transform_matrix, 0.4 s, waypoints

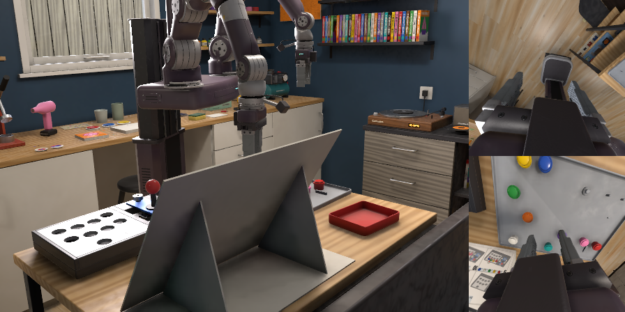R 376 -443 962, -1 -1 -100, 2 100 -1, 48. L 380 190 1087, 0 0 -100, 0 -100 0, 94. Base. Camera 737 -1547 1263, -34 91 -25, 94 34 -3
right matrix: -1.000 0.016 -0.006 0.376 0.016 1.000 -0.012 -0.443 0.006 -0.012 -1.000 0.962; gripper: 0.048
left matrix: 1.000 0.000 -0.001 0.380 0.000 -1.000 0.003 0.190 -0.001 -0.003 -1.000 1.087; gripper: 0.094
base: 0.000 0.000 0.000

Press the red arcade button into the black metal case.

right matrix: -0.999 -0.032 0.002 0.477 -0.033 0.999 -0.004 -0.327 -0.002 -0.004 -1.000 0.926
left matrix: 1.000 0.000 -0.001 0.380 0.000 -1.000 0.002 0.190 -0.001 -0.002 -1.000 1.087
